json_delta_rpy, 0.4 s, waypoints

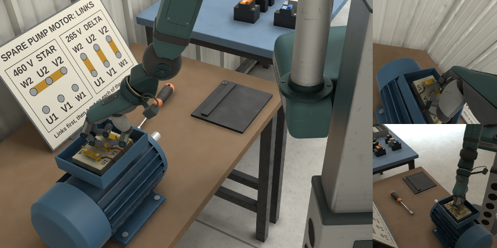R 12 559 204, -10 11 -99, 8 99 10, 3, tips 19 34 105, 19 60 108, 6 43 72. Base. Camera -720 336 868, 77 5 -64, 1 -100 -6

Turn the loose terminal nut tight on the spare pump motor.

{"arm": {"position": {"x": 0.1, "y": 0.2, "z": 0.0}, "grip": 0.00, "thumb": {"thumb_x": -10.4, "thumb_y": 2.2, "thumb_z": 0.4}, "index": {"index_x": 8.9, "index_y": -4.6, "index_z": 0.2}, "middle": {"middle_x": 0.0, "middle_y": 0.0, "middle_z": -0.5}}}
